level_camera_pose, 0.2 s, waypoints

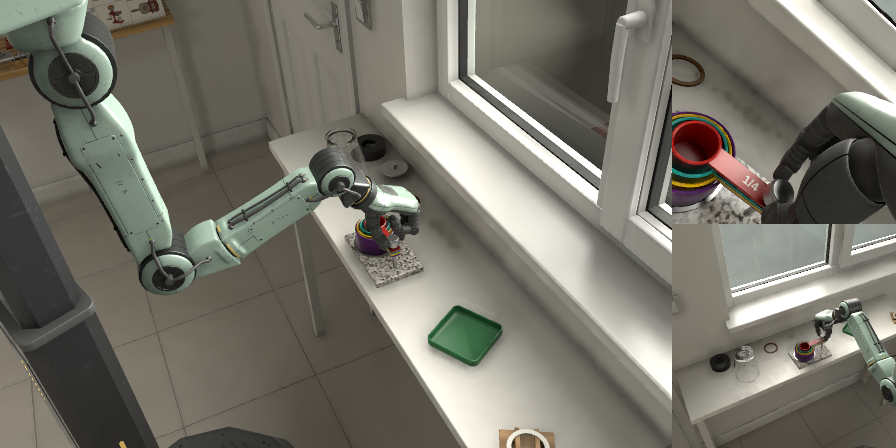R 11 963 1122, 0 100 0, 89 0 45, 11, tips 18 34 149, 23 76 150, 8 53 84, -13 50 75. Base. Camera 1064, -7 63 77, 99 11 0
R503741530500600500589500545011t500500500i500500500m500500500r500500500 B500500500

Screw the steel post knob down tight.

Rt502499500i498501500r500501498
